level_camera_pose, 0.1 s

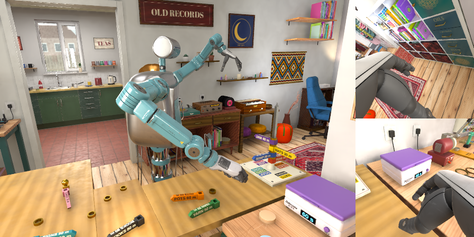R 214 443 726, 39 80 45, 76 0 -65, 30, tips 15 16 125, 15 78 125, 6 44 74. L 357 63 1450, 0 100 0, -99 0 11, 96, tips 15 12 123, 21 -106 124, 4 -106 125. Base. Camera 559, -1 26 97, 100 3 0
R554611431539580545576500435030t500500500i500500500m500500500 L589516612500600500401500511096t500500500i500500500m500500500 B500500500

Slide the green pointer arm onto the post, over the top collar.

R551612431540580544574500432030i500501500m500500501
